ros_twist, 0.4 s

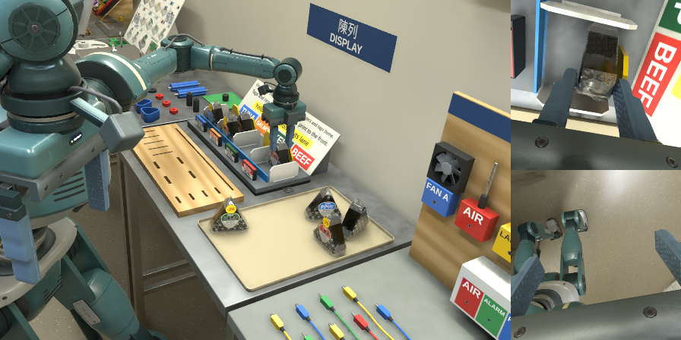R 324 -331 412, 0 0 -100, 0 -100 0, 110. L 369 543 98, 0 0 -100, 71 70 0, 38. Base. Camera 591 -670 725, -20 84 -50, 96 27 7

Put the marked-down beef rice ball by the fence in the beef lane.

right_twist: {linear: {x: 0.000, y: 0.000, z: 0.000}, angular: {x: 0.00, y: 0.00, z: 0.00}}
right_gripper: {position: 0.110}
left_twist: {linear: {x: 0.012, y: -0.017, z: 0.061}, angular: {x: 0.00, y: 0.00, z: -0.18}}
left_gripper: {position: 0.038}
cmd_vel: {linear: {x: 0.000, y: 0.000}, angular: {z: 0.000}}
